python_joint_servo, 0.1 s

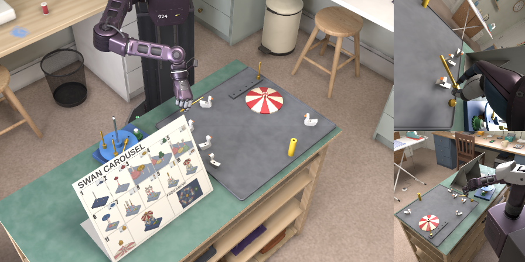R joints 91 24 -100 100 -128 72 -111, 551 -6 908, 3 -14 -99, 97 24 0, 2, tips 13 29 104, 13 51 106, 6 38 54, -8 36 47, -19 35 44. Torso joints 617. Base. Camera 1839 -175 2197, -67 11 -74, 16 99 0
arm.servo_j([1.593, 0.410, -1.744, 1.741, -2.238, 1.262, -1.936])
arm.gripper.move(0.002)
arm.move_thumb(0.013, 0.029, 0.104)
arm.move_index(0.013, 0.051, 0.106)
arm.move_middle(0.006, 0.038, 0.054)
arm.move_ring(-0.008, 0.036, 0.047)
arm.move_little(-0.019, 0.035, 0.044)
torso.move(0.617)
base.move(0.000, 0.000, 0.000)

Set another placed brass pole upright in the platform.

arm.servo_j([1.570, 0.561, -1.689, 1.791, -2.201, 1.179, -1.899])
arm.gripper.move(0.000)
arm.move_thumb(0.014, 0.039, 0.102)
arm.move_index(0.014, 0.042, 0.103)
arm.move_middle(0.005, 0.038, 0.054)
arm.move_ring(-0.008, 0.035, 0.048)
arm.move_little(-0.018, 0.035, 0.044)
